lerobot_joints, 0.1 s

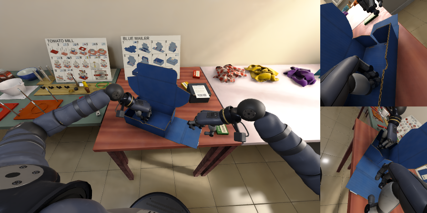R joints 47 40 -50 113 80 -73 -24, 445 -69 54, 0 6 -100, 14 99 6, 25, tips 16 19 107, 16 74 107, 6 43 74, -10 40 66, -21 39 60. L joints 37 58 -43 113 80 -64 -23, 471 207 17, 1 0 -100, -46 89 0, 0, tips 16 -44 123, 25 -48 124, 6 -47 123, -10 -41 60, -22 -41 54. Torso joints 611. Base. Camera 123 22 523, 66 19 -73, 28 -96 0
{"right_j1.pos": 47.5, "right_j2.pos": 39.7, "right_j3.pos": -49.5, "right_j4.pos": 113.2, "right_j5.pos": 80.3, "right_j6.pos": -73.0, "right_j7.pos": -23.8, "right_grip.pos": 26, "right_thumb_x.pos": 16.1, "right_thumb_y.pos": 18.9, "right_thumb_z.pos": 106.6, "right_index_x.pos": 16.5, "right_index_y.pos": 74.3, "right_index_z.pos": 107.4, "right_middle_x.pos": 6.4, "right_middle_y.pos": 43.4, "right_middle_z.pos": 74.2, "right_ring_x.pos": -9.7, "right_ring_y.pos": 39.9, "right_ring_z.pos": 66.0, "right_little_x.pos": -20.9, "right_little_y.pos": 38.8, "right_little_z.pos": 59.6, "left_j1.pos": 37.3, "left_j2.pos": 57.9, "left_j3.pos": -42.9, "left_j4.pos": 112.6, "left_j5.pos": 79.6, "left_j6.pos": -63.8, "left_j7.pos": -22.8, "left_grip.pos": 0, "left_thumb_x.pos": 16.1, "left_thumb_y.pos": -44.4, "left_thumb_z.pos": 123.4, "left_index_x.pos": 25.2, "left_index_y.pos": -48.2, "left_index_z.pos": 124.1, "left_middle_x.pos": 6.4, "left_middle_y.pos": -46.8, "left_middle_z.pos": 123.5, "left_ring_x.pos": -9.8, "left_ring_y.pos": -41.0, "left_ring_z.pos": 59.5, "left_little_x.pos": -21.5, "left_little_y.pos": -40.7, "left_little_z.pos": 53.6, "t1.pos": 611.3, "forward.pos": 0.0, "left.pos": 0.0, "turn_left.pos": 0.0}

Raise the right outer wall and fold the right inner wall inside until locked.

{"right_j1.pos": 46.7, "right_j2.pos": 38.7, "right_j3.pos": -50.7, "right_j4.pos": 110.5, "right_j5.pos": 79.1, "right_j6.pos": -72.2, "right_j7.pos": -26.7, "right_grip.pos": 26, "right_thumb_x.pos": 16.1, "right_thumb_y.pos": 18.7, "right_thumb_z.pos": 106.6, "right_index_x.pos": 16.3, "right_index_y.pos": 73.8, "right_index_z.pos": 107.6, "right_middle_x.pos": 6.4, "right_middle_y.pos": 43.4, "right_middle_z.pos": 74.3, "right_ring_x.pos": -10.5, "right_ring_y.pos": 40.0, "right_ring_z.pos": 66.1, "right_little_x.pos": -21.4, "right_little_y.pos": 39.0, "right_little_z.pos": 59.1, "left_j1.pos": 36.5, "left_j2.pos": 57.1, "left_j3.pos": -43.7, "left_j4.pos": 111.4, "left_j5.pos": 79.2, "left_j6.pos": -63.0, "left_j7.pos": -23.8, "left_grip.pos": 0, "left_thumb_x.pos": 19.1, "left_thumb_y.pos": -73.4, "left_thumb_z.pos": 108.4, "left_index_x.pos": 20.0, "left_index_y.pos": -37.5, "left_index_z.pos": 118.7, "left_middle_x.pos": 4.7, "left_middle_y.pos": -36.7, "left_middle_z.pos": 117.3, "left_ring_x.pos": -9.9, "left_ring_y.pos": -41.6, "left_ring_z.pos": 58.3, "left_little_x.pos": -21.2, "left_little_y.pos": -41.1, "left_little_z.pos": 52.5, "t1.pos": 610.0, "forward.pos": 0.1, "left.pos": 0.0, "turn_left.pos": 0.0}
